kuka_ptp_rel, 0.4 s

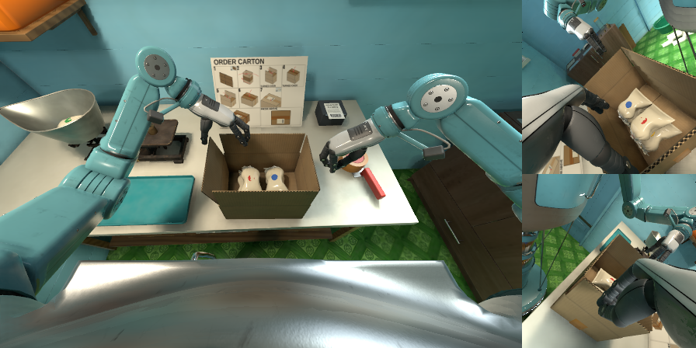R joints 47 56 -40 120 95 -79 -39, 362 -188 261, 0 0 -100, 0 100 0, 0, tips 13 39 123, 21 48 125, 4 49 125. L joints 49 22 -30 97 73 -99 -41, 452 103 261, 0 0 -100, 0 100 0, 96, tips 15 12 123, 21 -104 125, 4 -106 125. Torso joints 396. Base. Head 0 58. Camera 109 0 638, 52 0 -85, 0 -100 0

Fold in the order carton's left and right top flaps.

R: PTP_REL {A1 -1.81, A2 -0.88, A3 -1.14, A4 -1.46, A5 -1.83, A6 1.33, A7 -2.28}
L: PTP_REL {A1 -2.80, A2 2.12, A3 0.65, A4 0.00, A5 -0.15, A6 1.60, A7 -2.68}
